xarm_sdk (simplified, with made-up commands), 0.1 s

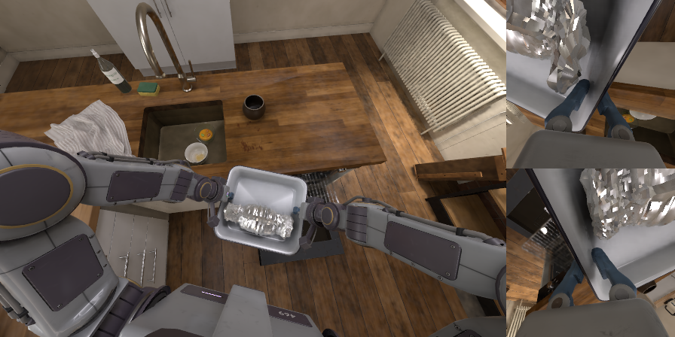R 315 -122 1033, 13 28 -95, 0 96 29, 4. L 316 122 1033, 15 -29 -95, 0 96 -29, 4. Base. Camera 215 12 1602, 35 8 -93, 21 -98 0
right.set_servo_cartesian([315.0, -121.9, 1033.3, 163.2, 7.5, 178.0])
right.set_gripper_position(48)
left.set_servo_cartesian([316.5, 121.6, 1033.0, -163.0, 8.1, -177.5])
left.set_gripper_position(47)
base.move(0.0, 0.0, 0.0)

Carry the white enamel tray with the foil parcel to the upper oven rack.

right.set_servo_cartesian([315.5, -123.6, 1034.0, 165.1, 7.8, 178.1])
right.set_gripper_position(0)
left.set_servo_cartesian([316.4, 124.3, 1034.0, -165.0, 7.5, -177.9])
left.set_gripper_position(0)
base.move(16.3, -55.4, 3.3)
